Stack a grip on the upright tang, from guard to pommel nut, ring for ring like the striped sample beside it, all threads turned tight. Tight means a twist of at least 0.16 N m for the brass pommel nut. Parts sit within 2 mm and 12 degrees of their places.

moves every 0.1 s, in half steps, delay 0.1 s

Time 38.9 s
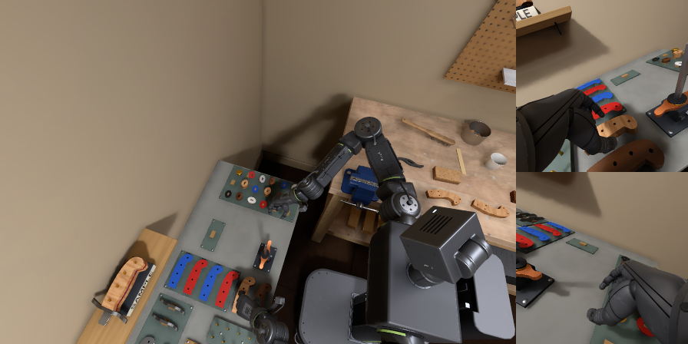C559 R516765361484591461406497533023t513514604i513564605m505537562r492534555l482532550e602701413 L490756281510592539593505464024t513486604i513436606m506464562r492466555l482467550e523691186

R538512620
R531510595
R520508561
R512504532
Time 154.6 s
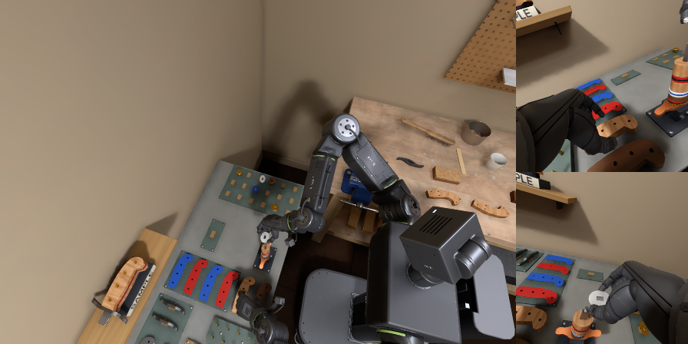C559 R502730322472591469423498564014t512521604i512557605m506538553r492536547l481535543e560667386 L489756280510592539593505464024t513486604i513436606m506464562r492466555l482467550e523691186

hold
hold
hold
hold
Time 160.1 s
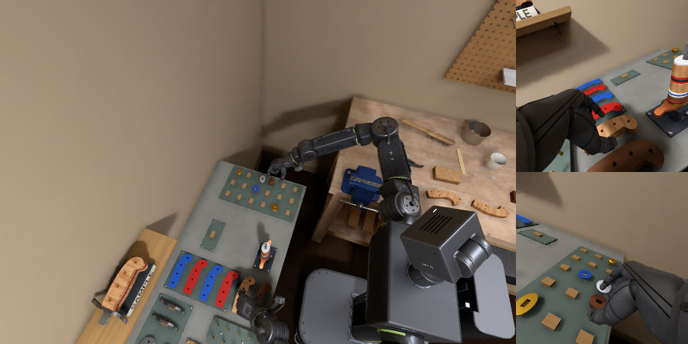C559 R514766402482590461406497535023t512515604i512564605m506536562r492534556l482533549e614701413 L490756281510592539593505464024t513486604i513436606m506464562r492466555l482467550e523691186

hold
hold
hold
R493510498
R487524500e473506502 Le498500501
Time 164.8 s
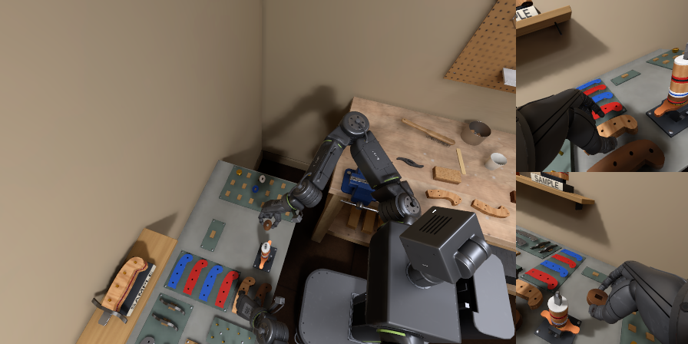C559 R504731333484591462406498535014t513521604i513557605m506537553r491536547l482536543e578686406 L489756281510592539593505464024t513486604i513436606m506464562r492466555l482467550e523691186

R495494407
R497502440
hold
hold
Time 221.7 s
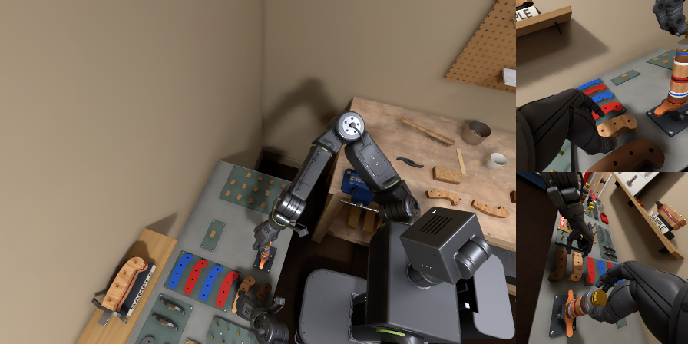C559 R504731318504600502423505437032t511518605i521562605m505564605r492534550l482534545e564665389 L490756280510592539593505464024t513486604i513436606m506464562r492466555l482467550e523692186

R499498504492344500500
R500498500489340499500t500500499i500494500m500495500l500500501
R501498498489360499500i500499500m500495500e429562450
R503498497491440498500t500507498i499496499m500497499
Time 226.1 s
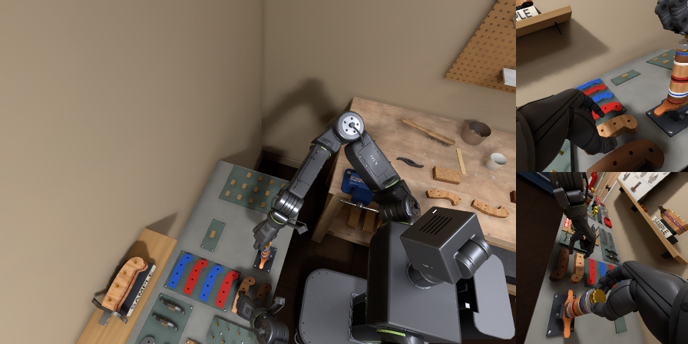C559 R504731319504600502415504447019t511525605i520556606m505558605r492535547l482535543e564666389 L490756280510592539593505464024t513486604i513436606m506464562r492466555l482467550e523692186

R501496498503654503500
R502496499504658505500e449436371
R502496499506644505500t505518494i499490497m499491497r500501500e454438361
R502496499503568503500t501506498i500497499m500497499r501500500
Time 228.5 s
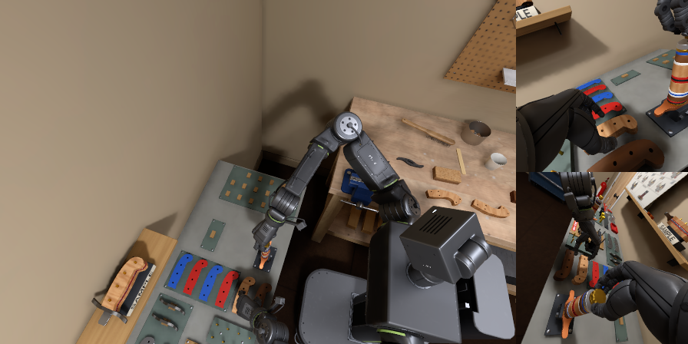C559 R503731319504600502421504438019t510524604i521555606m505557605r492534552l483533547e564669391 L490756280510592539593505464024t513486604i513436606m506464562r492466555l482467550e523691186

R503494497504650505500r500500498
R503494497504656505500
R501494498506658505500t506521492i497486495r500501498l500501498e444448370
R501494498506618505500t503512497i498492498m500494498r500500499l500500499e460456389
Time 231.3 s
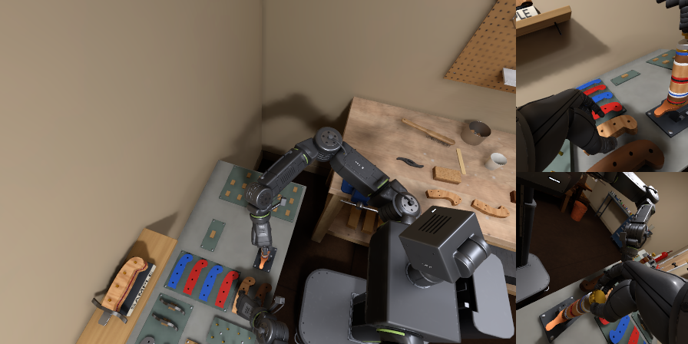C559 R503731319503600502500502400019t512524604i521554605m505557603r492533549l482534544e554687389 L490756281510592539593505464024t513486604i513436606m506464562r492466555l482467550e523692186

R503498497501652502500
R503498495499648502500e544376472
R503498497499644502500e520394456
R503498497501644502500t505521493r500501500
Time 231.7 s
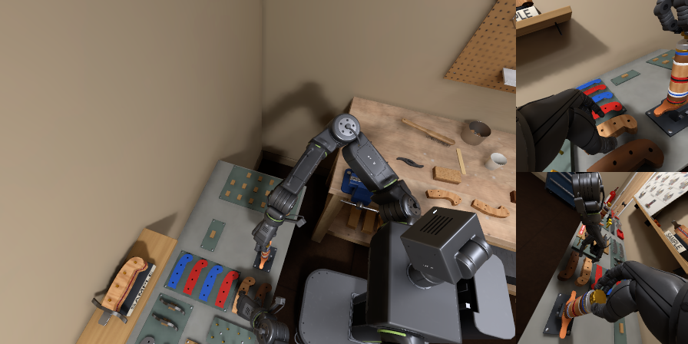C559 R504731319503600502428504430019t511524604i521554605m506558603r492534548l482535543e563672392 L490756280510592539593505464024t513486604i513436606m506464562r492466555l482467550e523692186

R501498498501648504500
R499496498504654505500
R499496498504658505500t507520493m499492498r500501499e449438378
R501498498506654505500t505517494i497491497m499494498e451438358
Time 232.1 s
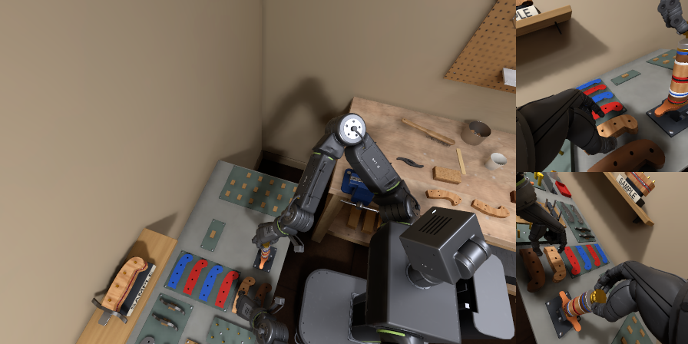C559 R504731318504600500400504500019t511525604i521555605m505559604r492535548l482535543e562659382 L489756280510592539593505464024t513486604i513436606m506464562r492466555l482467550e523692186

R502498499503586503500t502507498i499496499m500497499r500501500
R502498501503494503500t499500500i501500500m501501500r500499501e506488492
R505498503500414500500t499499500i501501500m501501500
R506498505498368499500t499499500i500502500m501502500e544540604
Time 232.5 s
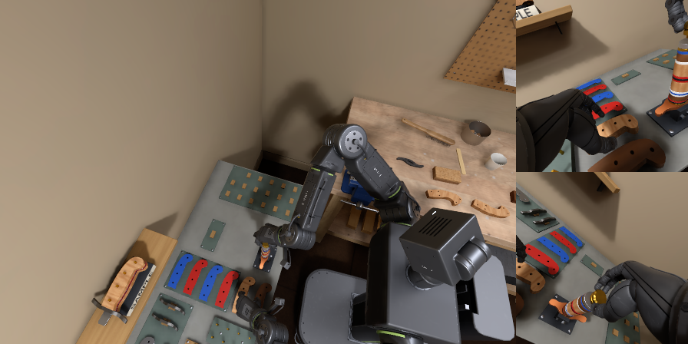C559 R503731318502600500407502538022t511523604i521556606m505560604r492535547l482535543e558652368 L489756280510592539593505464024t513486604i513436606m506464562r492466555l482467550e523692186

R506498505496354499500t499498500i500502500m500502500
R503498503496352501500t499496500i500504500m500504500
R500498500494352502500e516602595
R498498501494352502500t500498500e494638585
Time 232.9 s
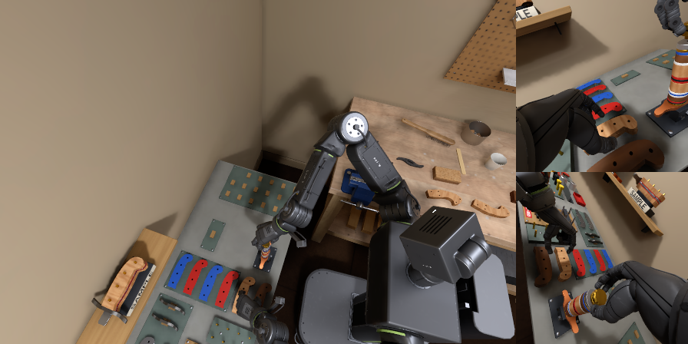C559 R504731318505600501406505465028t510521604i522559606m506563604r492535548l482535543e564659383 L490756281510592539593505464024t513486604i513436606m506464562r492466555l482467550e523692186

R497498503492350502500t503505500i498494499m500497501r500499508l501498508
R497498505492346500500t503505500
R501498504490342501500t502500500i499494500
R502498499489338499500i500501500m500496500l500500502e425588458
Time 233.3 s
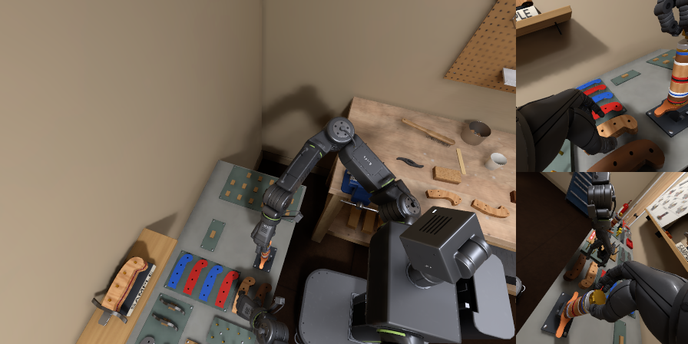C559 R503731319503600504458505409024t513522605i520557605m506561605r492533555l482533549e561678393 L490756281510592539593505464024t513486604i513436606m506464562r492466555l482467550e523692186

R503496495491388498500m500496500e444542458
R503496497494476500500m500496500
R506496498498564501500m500496500e537466525
R507496502501622502500m500496500
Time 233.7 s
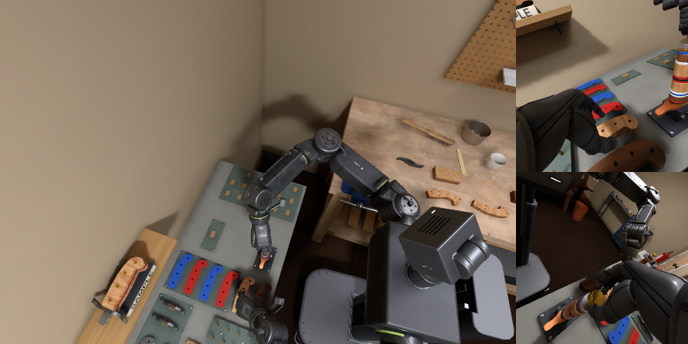C559 R503731318502600502506502400025t513519604i520557605m506557605r492534556l482533550e553687389 L489757280510592539593505464024t513486604i513436606m506464562r492466555l482467550e523692186

R509496502501644502500t500501500m500496500e565406520
R506496498501648502500t500504499i499499500m500498499
R506496498499648502500t501512497i499495499m499494497r500500498l500500498
R506496498499648502500t502520494i499491497m499490495e514394448
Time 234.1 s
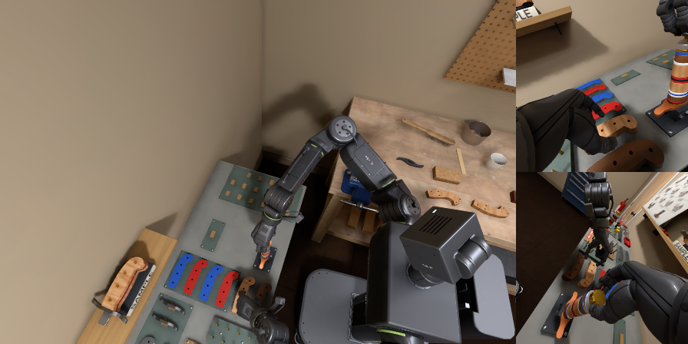C559 R503731318503600503438504421023t513521604i520557605m506557606r492534556l482533550e562675393 L490756280510592539593505464024t513486604i513436606m506464562r492466555l482467550e523692185

R504496499499650504500t502520494i499490497m499488495r500500497
R502496499501654504500m499486495l501500498
R502494499504658505500r500500498e452436389
R502496499506660505500r500500498l501500498e448434363
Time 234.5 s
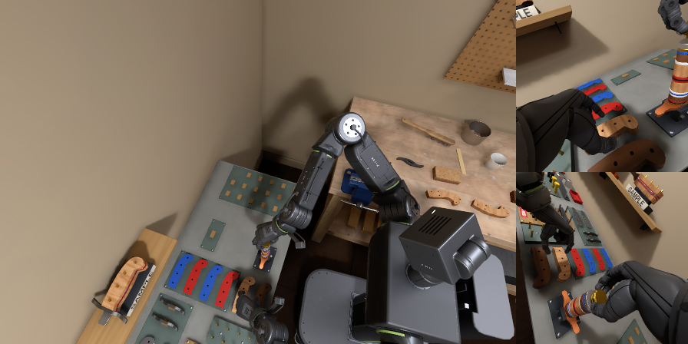C559 R504731318505600500401505488019t512525604i520556605m505558605r492534553l482533548e563661384 L489756280510592539593505464024t513486604i513436606m506464562r492466555l482467550e523692186

R502496499506632507500t501511497i499493499m500490497l500500499e462438367
R504496501504550505500t500503499i500499499m500498499r500500501l500500501
R505496503501460504500t499499500i500501500m500501500e519496521
R506496505498392501500t500498500i500502500m500501500l500500501
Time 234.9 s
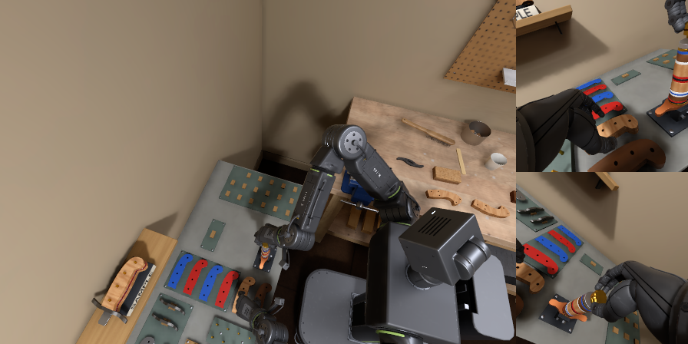C559 R503731318503600500410503544020t512524604i520556605m504559606r492533552l482533547e557652366 L489756280510592539593505464024t513486604i513436606m506464562r492466555l482467550e523692186

R506498507498360501500t500498500i500502500m501501499e545546610
R504498505496352501500t500497500i500503500m501502499e543560608
R502498501496352501500m500502499
R500496500494354502500i499502500m500502500e508618596
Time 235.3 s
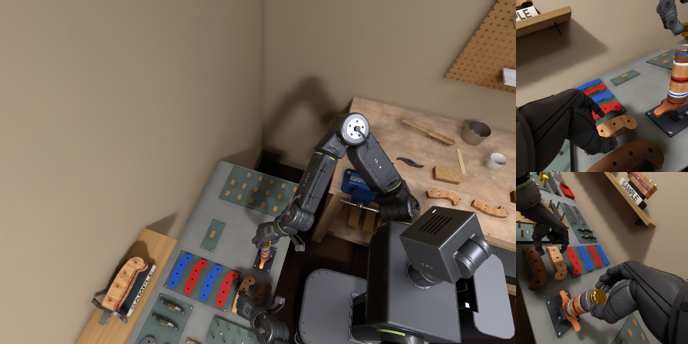C559 R504731318504600501403505477026t512522604i521560605m505561605r492533553l482533548e563656380 L490756281510592539593505464024t513486604i513436606m506464562r492466555l482467550e523692186

R498496501492354502500t500500501i499500501m500499500r500500503l500500502e486644579
R497498503492352502500t500503501i500497501m500496500
R497500505492348500500i500496500m500495500l500500502
R499500502492342500500t500499500i500494500m500495500
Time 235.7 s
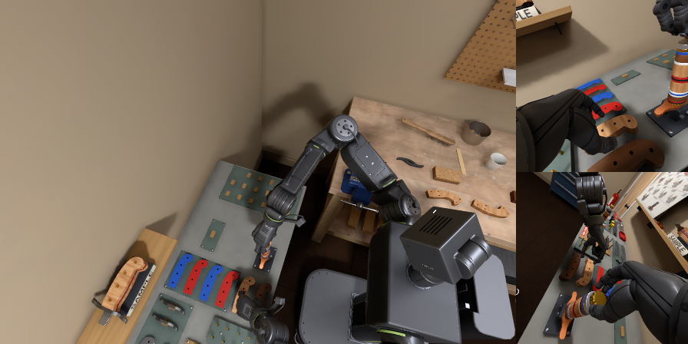C559 R504731318504600503446504416026t513521605i520559606m505560605r492533555l482533549e563674392 L490756280510592539593505464024t513486604i513436606m506464562r492466555l482467550e523692186

R501498498489342499500i500494500m500495500e423582452
R503496495489376499500i500499500m500495500
R505496496491422498500t501508499i499496499m500498499r500500499
Rt501518496i499494498m500496498r500500498l500500498
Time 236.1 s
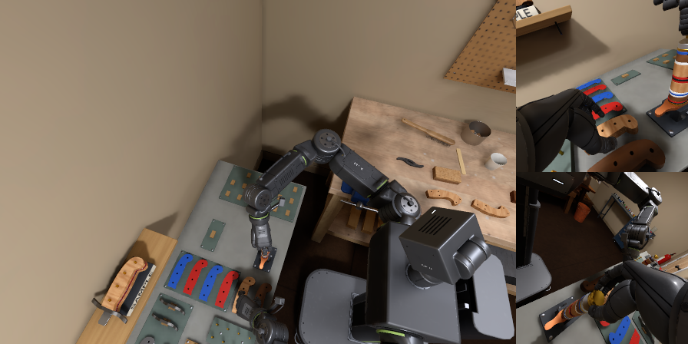C559 R503731318503600501518501402024t513519605i520556606m505555605r492533556l482533550e553688388 L489756280510592539593505464024t513486604i513436606m506464562r492466555l482467550e523692186

Rt502523494i499491497m500494497r500500497
R504498499t502523493i499490497m500493497l501500498
Rt503523492i498490496m500492496r500500498l501500498
Rr500500498
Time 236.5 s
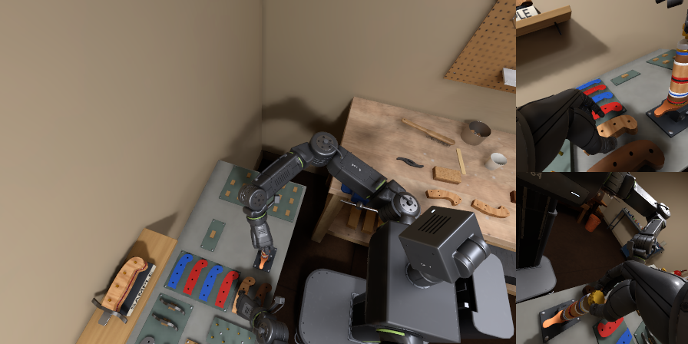C559 R503731319503600500528499404020t512522605i520554605m505555605r492533553l482533548e551690386 L489756281510592539593505464024t513486604i513436606m506464562r492466555l482467550e523692186

R503498497500504500500m500492497r500500498l500500498
R504500499502538501500r500500498l500500498
R504500499504584501500e546474541
R504500499504624501500r500500498l500500498
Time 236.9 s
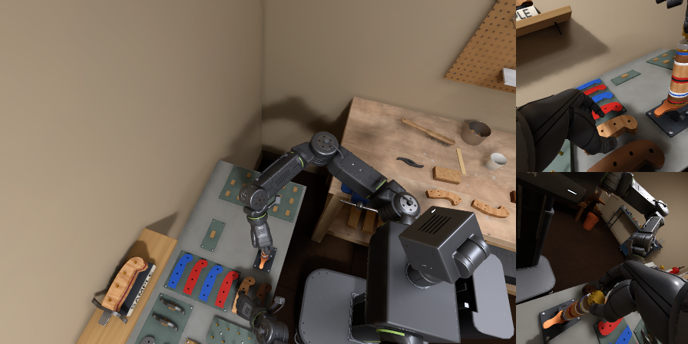C559 R503731319503600501520500402019t512522605i520555605m505555604r492533551l482533546e551689387 L489756281510592539593505464024t513486604i513436606m506464562r492466555l482467550e523692185

R504500499502646501500e571424541
R506500498501654502500
R506498498501654502500i499490497r499501499l500501499
R506498498499652504500
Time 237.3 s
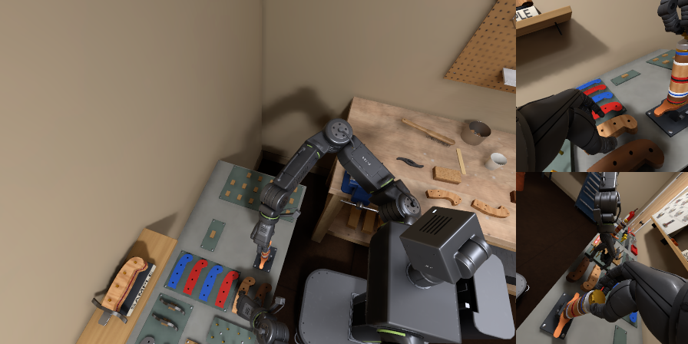C559 R503731319503600503448504414019t512523604i520555605m505555604r492533549l482533544e560680393 L490756280510592539593505464024t513486604i513436606m506464562r492466555l482467550e523692185

R506498498501650504500
R506498498501652504500
R505498496502656506500t504520493m500490496r500501499l500501499e460426401
R503498497504658505500e447432380
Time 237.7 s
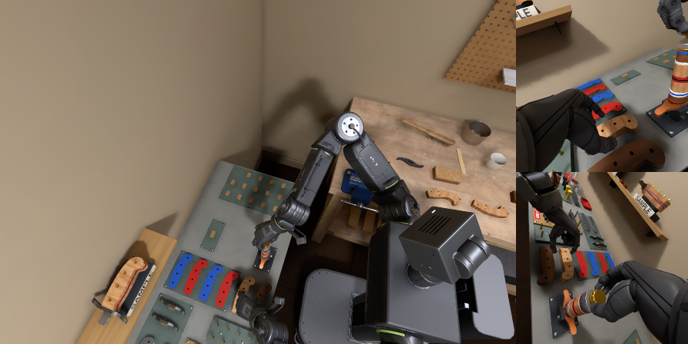C559 R503731318505600501403505477019t511524604i521555605m505557605r491534548l482534543e563664387 L489756280510592539593505464024t513486604i513436606m506464562r492466555l482467550e523692186

R503498497506658505500t505519494e453418343
R504498499506602505500t502509498i499495499m500495499e479428375
R504498499503512503500t499500500i499500500m500500501r500499501l500499501
R506498500499428502500t499499500i500501500m500501500e534498542
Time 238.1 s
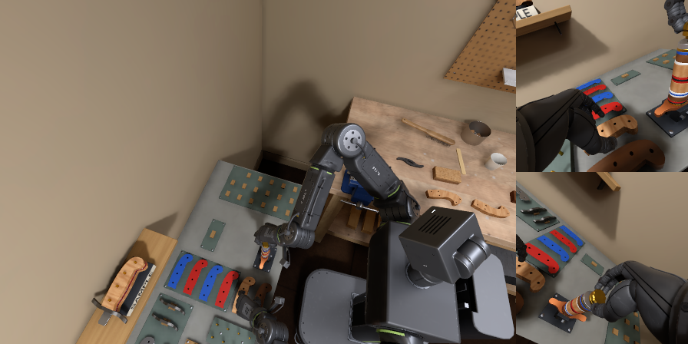C559 R503731318503600500411503546020t511524604i521556605m505557605r492535547l482535543e557652368 L489756280510592539593505464024t513486604i513436606m506464562r492466555l482467550e523692186

R505498503496376501500t500498500i500501500m500501500
R506498505496356501500t501498500i500502500m500501499
R505498503496350501500t500497500i500503500m500502500
R502498501497352503500t500496500i500504500m500503500e518600603
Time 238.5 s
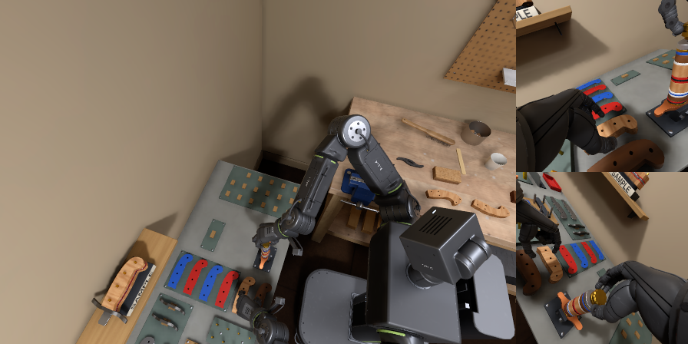C559 R504731318504600500401504489025t511522604i521559605m505561605r492534548l482534544e562654377 L490756281510592539593505464024t513486604i513436606m506464562r492466555l482467550e523692186

R500498500495354504500t500497500m500502500e499634594
R497498503492354502500t502505500i499496500m501500500r500500507l501499506
R497498505492350502500t502505500
R499498504492346500500
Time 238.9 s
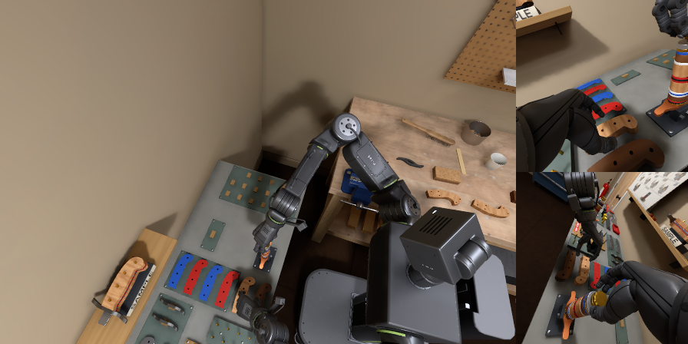C559 R504731318504600503436505423027t511521604i520559605m505563605r492533552l482533546e563670391 L490756280510592539593505464024t513486604i513436606m506464562r492466555l482467550e523692185

R500498500491342498500t501499500i500495500l500500502e431596471
R501498498491366498500t500502500i500499500m500499500
R503496495494448500500t501510497i499495498m499495498r500500499l500500499
R503498497496540501500t501520494i499491497m499491497r500500497l500500498e522486516
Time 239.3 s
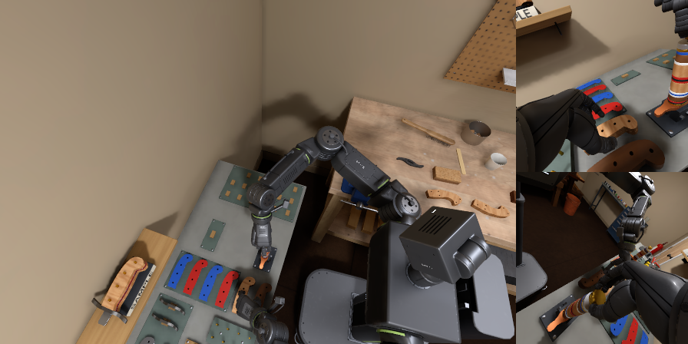C559 R503731319503600502507502400026t513521605i520557606m506562605r492534555l482533550e555686390 L489756280510592539593505464024t513486604i513436606m506464562r492466555l482467550e523692186

R506496500501608502500t501524492i499490497m499490497l501500498
R506496500502640501500l501500498e564412527
R505496496501648502500i498490497r500500498l501501498
R505496496499648502500t505521493i498489497m500492498r500500498
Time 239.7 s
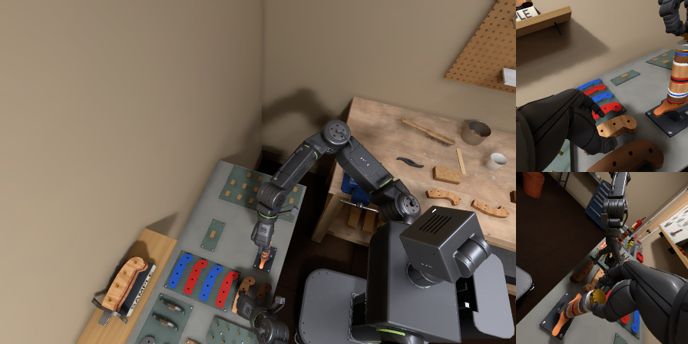C559 R503732319503600503459504409020t510524604i521556605m505558604r492534553l483533547e559682393 L490756281510592539593505464024t513486604i513436606m506464562r492466555l482467550e523692186

R505496496499648502500r500500498l500500498
R503496497501648504500
R503496497501652504500t506520493m500491497r500500498l500500498e475412409
R501496498504656505500
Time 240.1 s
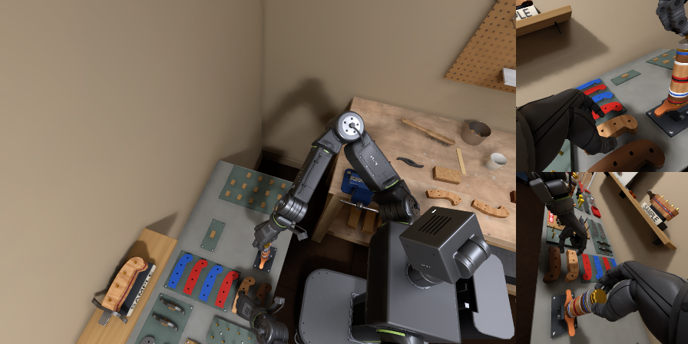C559 R504732318505600501407505464019t510525604i521556605m505558604r492534550l482533545e564665388 L489756280510592539593505464024t513486604i513436606m506464562r492466555l482467550e523692186

R501496498504658505500e447438372
R501496498506650505500t505516495i498491497m500492497r500501499e453438357
R502496499506576505500t501506498i499496499m500497499r500501500e479454410
R502496499503486503500t499500500i500501500m500501500r500500501
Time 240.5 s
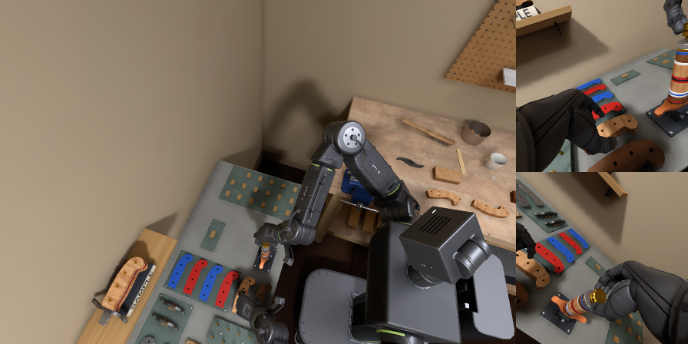C559 R503732318504600499409504541019t511525604i521556605m504558604r492534549l482534544e558654371 L489756280510592539593505464024t513486604i513436606m506464562r492466555l482467550e523692186

R504496501501408502500t499499500i500501500m500501500e535516569
R506496505498366501500t500498500i500502500m500501500
R506498507496352501500t500498500i500503500m500502500e546554612
R504500505496350501500t500496500i500504500m500504500e534568600
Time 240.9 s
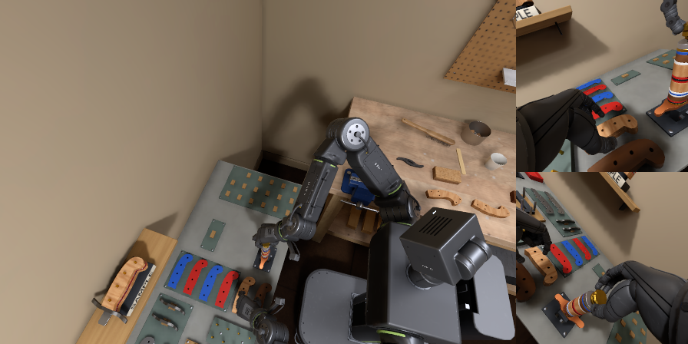C559 R504731318504600500400504503024t511523604i521558605m504561605r492534550l482534544e561653374 L490756280510592539593505464024t513486604i513436606m506464562r492466555l482467550e523692186

R501498502494352502500t500497500e514602596
R498498501495356504500t500497500m500502500l500500501e495638587
R497496503492354502500t502505500i499495500m501496500r500500506l500499506
R497498505492350502500t502505500i499495500
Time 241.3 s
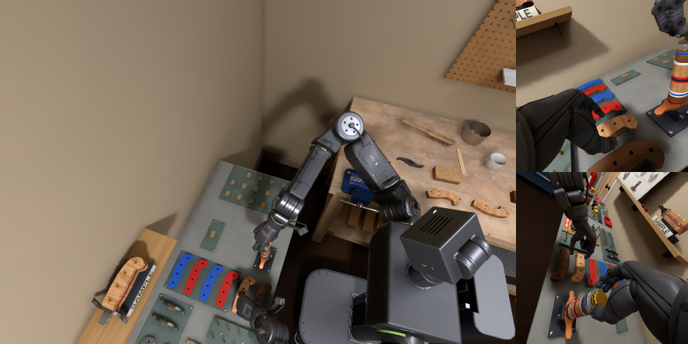C559 R504731318504600502426504433030t510519604i521561605m504564605r492534550l482533545e564666389 L490756280510592539593505464024t513486604i513436606m506464562r492466555l482467550e523691186

R499498504492344500500t502502500i499495500
R502498499491340498500t501498500i500495500m500496500e423590458
R503498495491362498500i500499500m500496500
R505498494491408498500m500496500
